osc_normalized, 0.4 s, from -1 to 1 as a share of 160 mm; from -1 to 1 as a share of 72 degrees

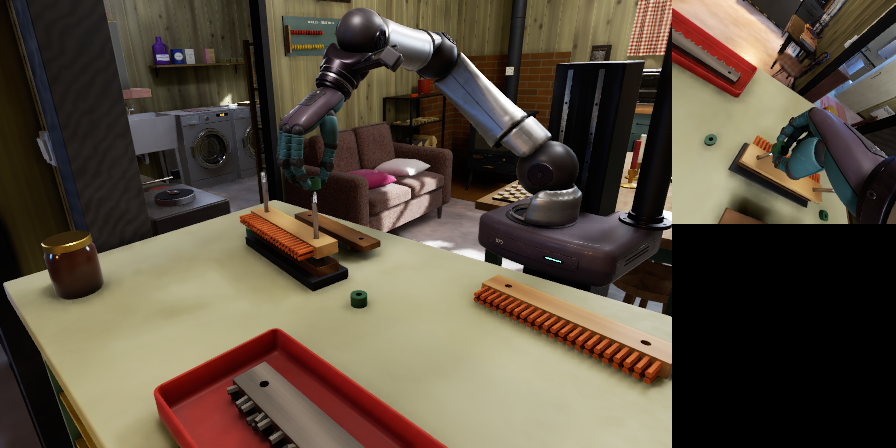R 569 -101 1127, 0 0 -100, 100 0 0, 17, tips 16 31 124, 22 64 125, 4 63 125, -12 59 122, -28 60 110. Base. Camera 916 449 1294, -54 -77 -35, -81 59 -4

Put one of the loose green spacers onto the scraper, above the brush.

[-0.005, -0.002, -0.038, 0.000, 0.000, 0.000, 0.94, 0.000, 0.000, 0.000, 0.000, 0.000, 0.000, 0.000, 0.000, 0.000, 0.000, 0.000, 0.000, 0.000, 0.000, 0.000, 0.000, 0.000, 0.000]
